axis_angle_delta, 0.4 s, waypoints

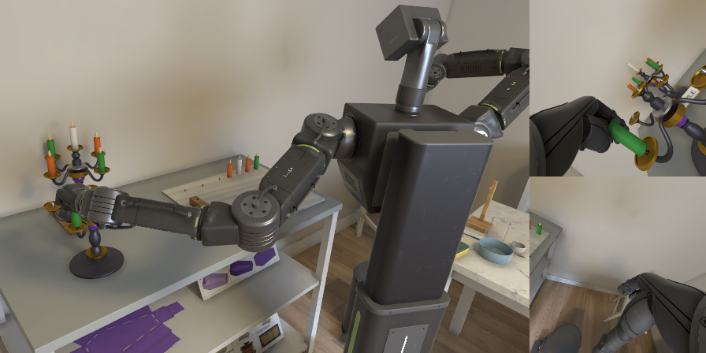R 482 -300 1184, 0 0 -100, 100 0 0, 81, tips 13 -10 103, 18 89 104, 3 90 105, -11 90 102, -24 88 86. L 98 791 1036, 39 43 -81, -75 -36 -56, 0, tips -3 -48 95, 22 -43 105, 5 -37 101, -8 -36 46, -19 -36 42. Base. Camera -803 594 1543, 87 -25 -42, -24 -97 9

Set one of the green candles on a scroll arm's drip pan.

right position: 0.0 0.0 0.0; rotation: 0.92 0.40 -0.01 0.1
left position: 0.0 -0.1 -0.6; rotation: 0.52 0.83 0.19 2.7; gripper: 0.0; thumb: 1.9 -1.9 -1.0; index: -0.8 2.0 -1.0; middle: -0.1 0.9 -0.7; ring: 0.0 0.0 0.0; little: 0.0 0.0 0.0
base: 0.0 0.0 0.0
